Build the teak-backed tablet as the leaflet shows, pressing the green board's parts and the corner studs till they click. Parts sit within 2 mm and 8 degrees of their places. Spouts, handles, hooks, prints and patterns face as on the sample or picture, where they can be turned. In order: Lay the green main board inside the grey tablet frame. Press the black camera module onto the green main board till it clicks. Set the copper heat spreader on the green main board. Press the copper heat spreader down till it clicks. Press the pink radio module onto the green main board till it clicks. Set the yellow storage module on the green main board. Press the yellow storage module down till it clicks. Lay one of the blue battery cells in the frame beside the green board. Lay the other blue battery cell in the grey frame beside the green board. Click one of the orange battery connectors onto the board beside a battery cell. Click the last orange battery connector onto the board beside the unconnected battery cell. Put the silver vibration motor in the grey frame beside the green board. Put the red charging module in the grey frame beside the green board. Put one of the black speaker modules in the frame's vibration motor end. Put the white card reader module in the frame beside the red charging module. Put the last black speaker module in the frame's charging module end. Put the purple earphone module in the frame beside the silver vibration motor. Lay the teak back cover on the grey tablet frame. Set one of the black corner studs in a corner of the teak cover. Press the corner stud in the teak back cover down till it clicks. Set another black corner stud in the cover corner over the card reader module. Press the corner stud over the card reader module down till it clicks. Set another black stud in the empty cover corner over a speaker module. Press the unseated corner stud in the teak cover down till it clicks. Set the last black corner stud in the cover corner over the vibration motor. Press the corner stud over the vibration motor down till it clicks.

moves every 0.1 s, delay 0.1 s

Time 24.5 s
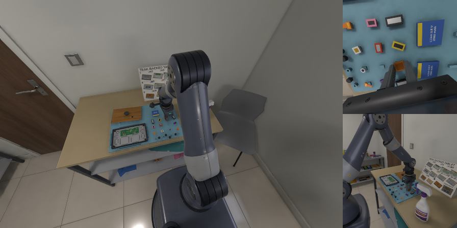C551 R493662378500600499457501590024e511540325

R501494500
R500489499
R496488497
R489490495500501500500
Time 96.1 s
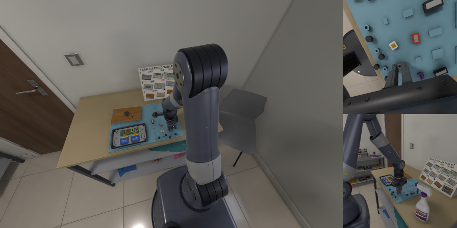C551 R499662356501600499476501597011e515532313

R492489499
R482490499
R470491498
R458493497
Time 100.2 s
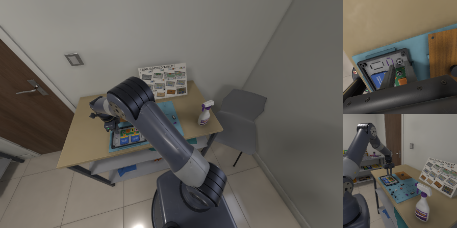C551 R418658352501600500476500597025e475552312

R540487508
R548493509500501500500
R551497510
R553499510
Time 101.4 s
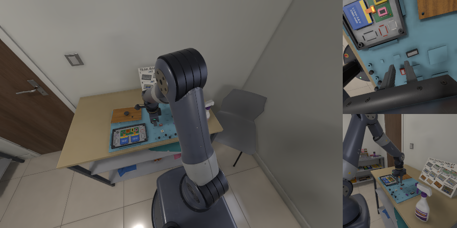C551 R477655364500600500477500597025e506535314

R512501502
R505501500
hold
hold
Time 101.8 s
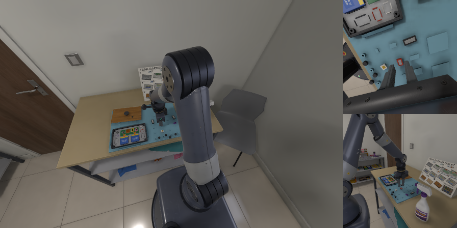C551 R483656365500600500477500597025e509534314

hold
R500504500
R501510500499500500500
R501511500
R500510500
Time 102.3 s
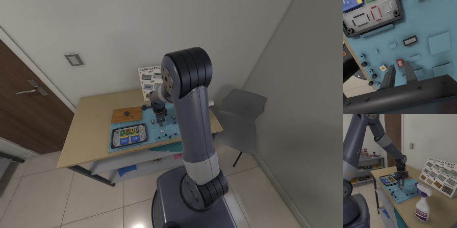C551 R483658365501600500477501597025e508535316

R500507500
R501505500
R501502500
hold
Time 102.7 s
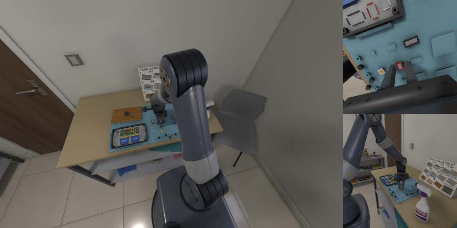C551 R483662365500600499477501597025e507537318

hold
R500499499500500500484
hold
hold
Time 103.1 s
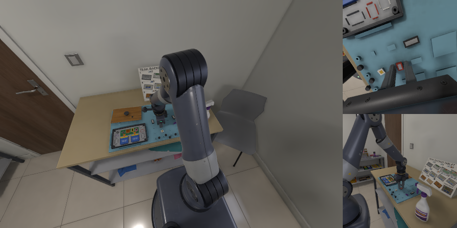C551 R483662365501600499477501597018e507537318

R501500500
hold
hold
R501497500
R501492499
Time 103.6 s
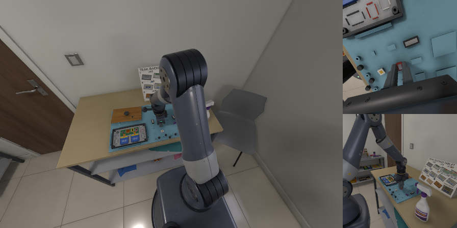C551 R483662365501600499477501597014e507537318

R498488498
R494488497
R485491494
R475492490500499500500
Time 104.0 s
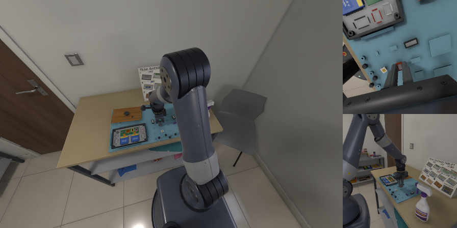C551 R481658365501600499477501597014e507536316

R466495487
R460498485
R459501484
R462502485500499501500
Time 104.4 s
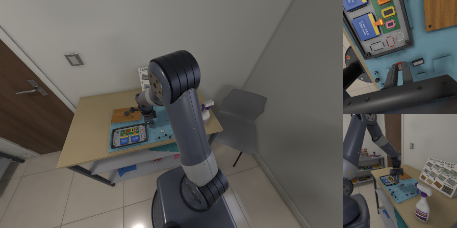C551 R466656359501600500477501597014e501536313

R471503489
R482502493
R491501496
hold
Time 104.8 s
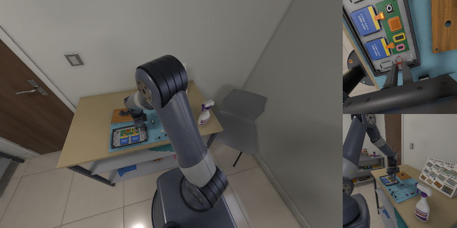C551 R455657355501600500476500597014e495538311

hold
hold
R501503500
R501507500
R501509500
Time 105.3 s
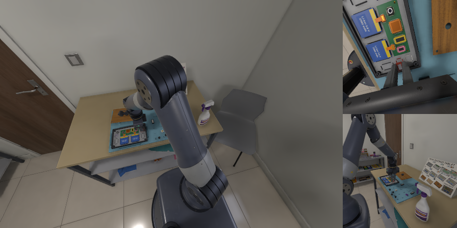C551 R454658355500600500476500597014e494539312

R501508500
R501507500
R501505500
hold
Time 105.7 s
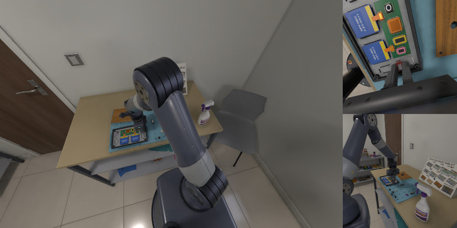C551 R454662355500600500476500597014e492540313

hold
hold
R501500499500499500510
R501500499500499500507
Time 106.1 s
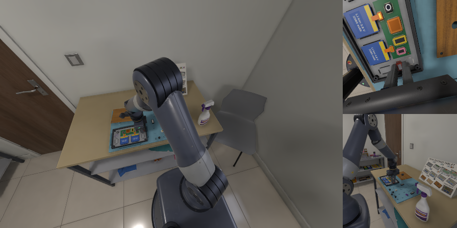C551 R454662355500600500476500597014e492540314

hold
R501500500
R501497500
R501491500
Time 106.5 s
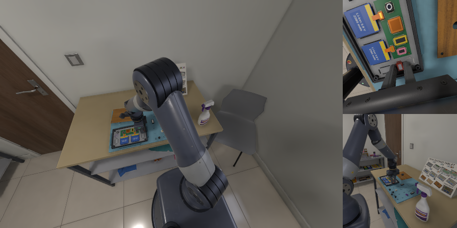C551 R454662355500600500475501597021e492540313

R503486502500500500522
R506485506
R513487514500499500500
R522489523500498500500
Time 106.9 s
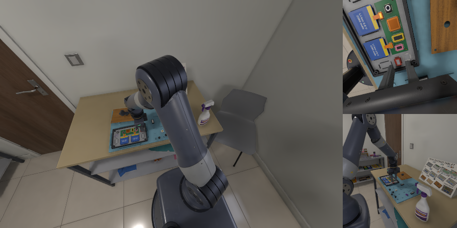C551 R457657358500600500474501597038e496538313

R528493529500497500500
R529498531501497500500
R525502527500497500500
R518502518500498500500
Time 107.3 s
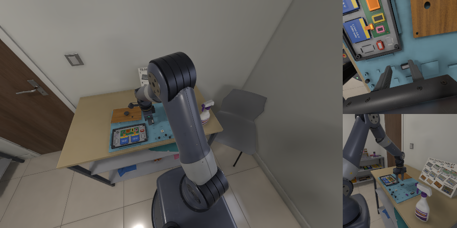C551 R467655369500600500471500596043e500538316

R510501509
hold
R501500500
hold
hold
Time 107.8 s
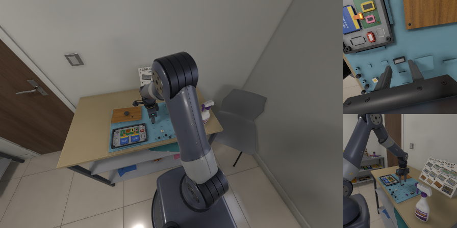C551 R470656373500600500470500595043e502539319

R500505499
R501510499
R501511499
R501510500
R500508500
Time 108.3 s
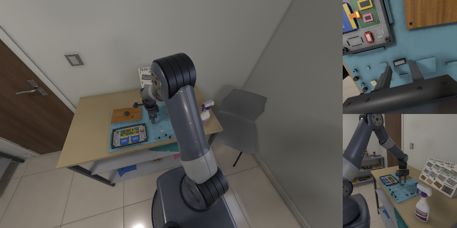C551 R470659372500600500470500595043e501541321

R501505500
hold
hold
R500499499500500500484
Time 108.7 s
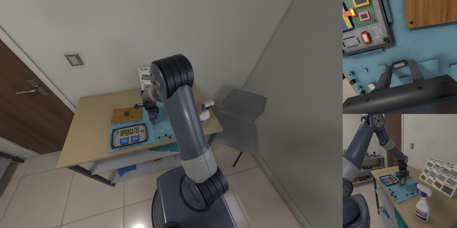C551 R470662373500600500470501595043e500542322

hold
hold
hold
R501499500
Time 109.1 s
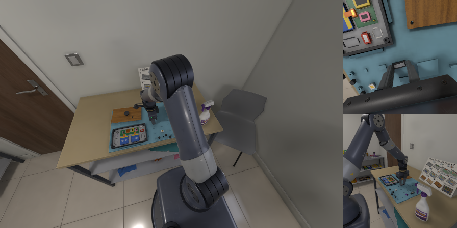C551 R470662372501600500470501595032e500542322

R501494500500500500494
R500489499
R497488496
R492490493
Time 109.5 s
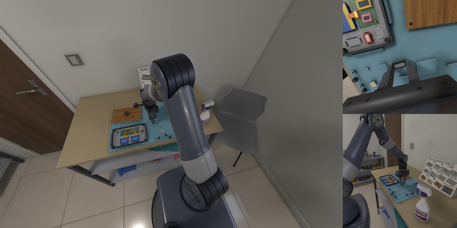C551 R469659372501600500470501595032e501541320

R483491487
R474491481500501500500
R467494475
R463498472500501500500
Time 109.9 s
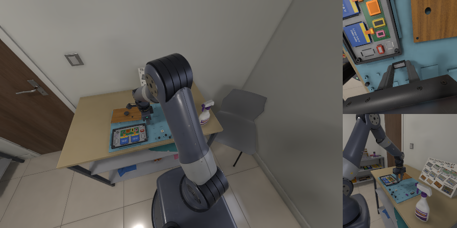C551 R461656366501600500471501596032e498539317

R462499472
R462499472500501501500
R461500472500502501500
R462501472
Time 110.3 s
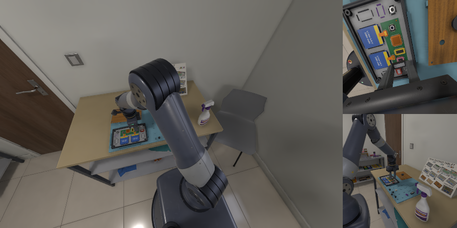C551 R442655353501600500473500596032e488541310

R462501472500501500500
R462502472
R466502475500501501500
R472502478499502501500
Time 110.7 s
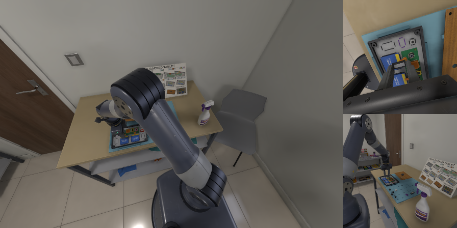C551 R425657341501600501474500597032e480544305

R480501485
R488501491
R495500496
hold
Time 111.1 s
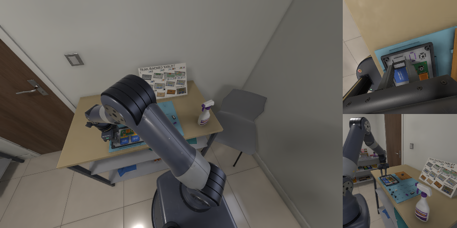C551 R419657337501600500475500597032e477546304

hold
hold
R501503500
R501507500
R501509500
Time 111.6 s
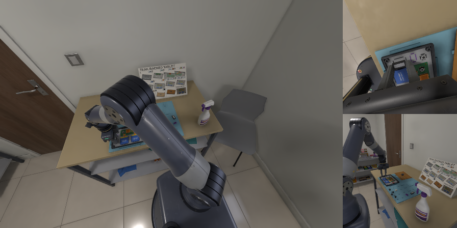C551 R419658337501600500475500597032e476546304

R501508500501501500500
R501507500
R501505499
hold
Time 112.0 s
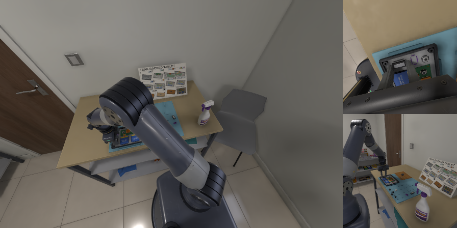C551 R419662337501600501476500597032e474548304

hold
R501499500
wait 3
R501499500500500500510
R501499500500500500507
hold
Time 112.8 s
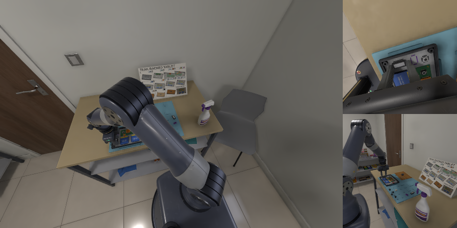C551 R419662337501600500476500597038e474548305

hold
R501497499
R501493499
R503488500500501500487
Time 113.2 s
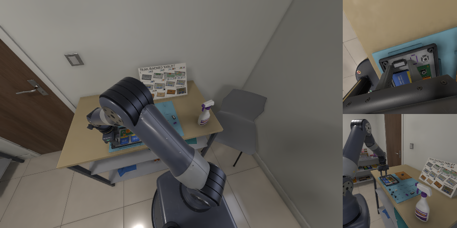C551 R419661337501600500476500597039e475548304

R508485501500504501500
R517484503500508501500
R528485506500515500500
R539488509500521500500
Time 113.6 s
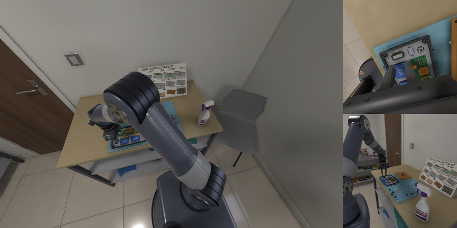C551 R426654338500600501489500599026e481542303

R547493511500526500500
R551497512500529500500
R553499513500530500500
R552499513500529500500
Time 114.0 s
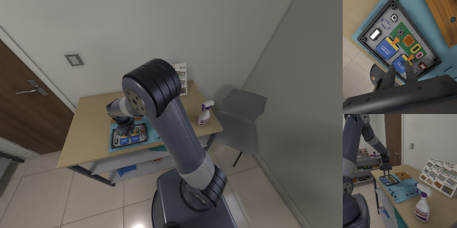C551 R444653342500600500525500597026e491537303

R553501512500529499500
R553502512500529499500
R552504512500529500500
R550505512500528500500
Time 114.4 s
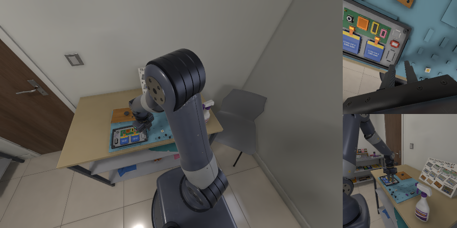C551 R469654349500600500568500573026e504531305

R546505511500525500500
R536504509500520500500
R525503505500513499500
R515502503500507499500
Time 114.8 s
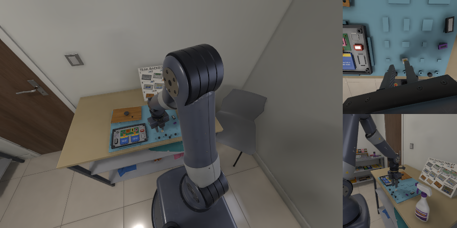C551 R484656352500600500586500551026e510530306

R506501501
R502500500500501500500
hold
hold
R500505500
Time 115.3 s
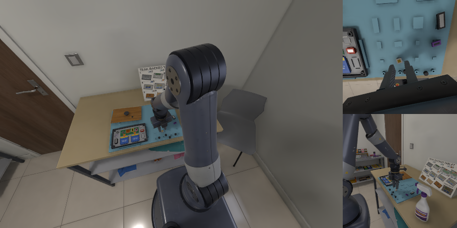C551 R487656352500600500588500547026e511530307

R500510500
R500511500
R500509500
R501507500
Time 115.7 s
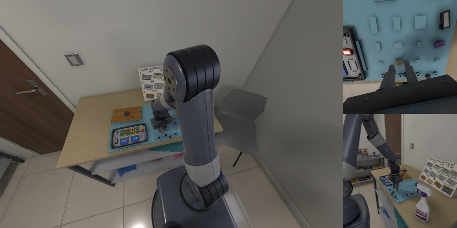C551 R487660353500600500588500547026e510532310

R501505500
hold
hold
R500500499500500500484
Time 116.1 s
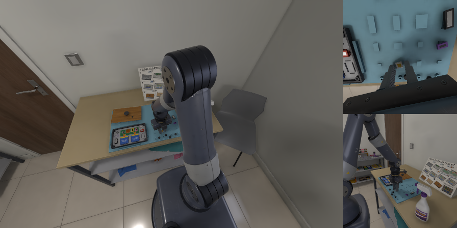C551 R487662353500600500588500547026e509533311

hold
R501499500
R501499500
R501499500
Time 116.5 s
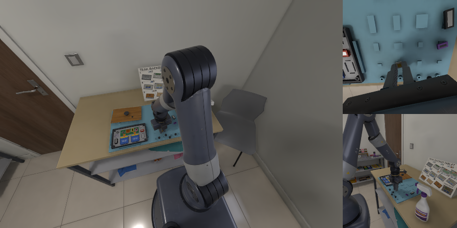C551 R487662353500600500588500547015e509533311

R501494500
R500489500
R495488500501501500500
R487490502501502500500
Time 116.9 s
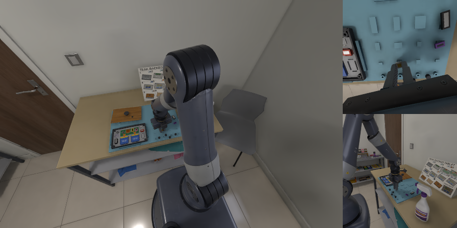C551 R486659353500600500589500546014e510532310

R475491505500505500500
R464493507499507500500
R455497509500509500500
R451501510500509501500
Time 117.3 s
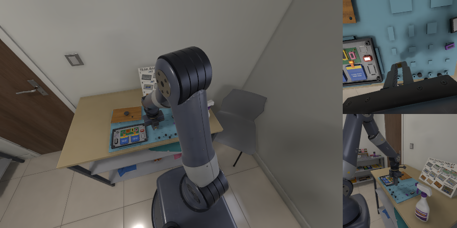C551 R474656355501600500592499539014e506533309

R453502509500509501500
R459503508500508501500
R471502505500506501500
R483501503500503500500
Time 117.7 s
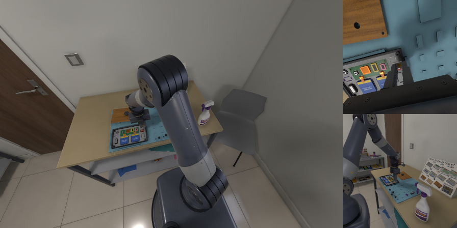C551 R455657359501600500596499527014e495539313

R493500501
hold
R501499500
hold
R501500500
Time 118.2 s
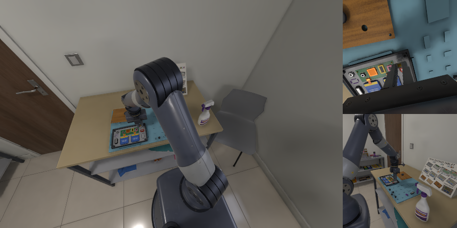C551 R451657360501600500597499525014e492541314

R501504499500501501500
R502507499500502501500
R502508500
R501508500
